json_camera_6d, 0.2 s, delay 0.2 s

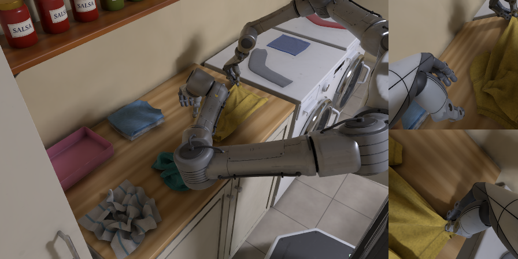R 197 -221 1579, 30 82 49, -80 -6 59, 0, tips 17 42 135, 26 54 136, 8 55 137, -11 51 131. L -8 -83 1300, -1 72 69, 35 65 -67, 55, tips 13 -15 134, 25 -87 135, 6 -87 135, -12 -88 131. Base. Camera 915, 0 -75 -67
{"right": {"position": [0.197, -0.221, 1.579], "rotation": [-0.515, 0.575, -0.635, -0.803, -0.064, 0.593], "gripper": 0.000, "thumb": [0.017, 0.042, 0.135], "index": [0.026, 0.054, 0.136], "middle": [0.008, 0.055, 0.137], "ring": [-0.011, 0.051, 0.131]}, "left": {"position": [-0.008, -0.083, 1.300], "rotation": [0.938, -0.233, 0.257, 0.347, 0.653, -0.673], "gripper": 0.055, "thumb": [0.013, -0.015, 0.134], "index": [0.025, -0.087, 0.135], "middle": [0.006, -0.087, 0.135], "ring": [-0.012, -0.088, 0.131]}, "base": [0.000, 0.000, 0.000]}

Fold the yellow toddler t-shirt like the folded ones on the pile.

{"right": {"position": [0.197, -0.221, 1.579], "rotation": [-0.515, 0.575, -0.635, -0.803, -0.064, 0.593], "gripper": 0.000, "thumb": [0.023, 0.084, 0.113], "index": [0.018, 0.030, 0.124], "middle": [0.005, 0.040, 0.128], "ring": [-0.011, 0.051, 0.131]}, "left": {"position": [-0.025, -0.101, 1.302], "rotation": [0.962, -0.181, 0.204, 0.272, 0.680, -0.681], "gripper": 0.055, "thumb": [0.013, -0.015, 0.134], "index": [0.025, -0.085, 0.135], "middle": [0.006, -0.087, 0.135], "ring": [-0.012, -0.087, 0.131]}, "base": [0.000, 0.000, 0.000]}
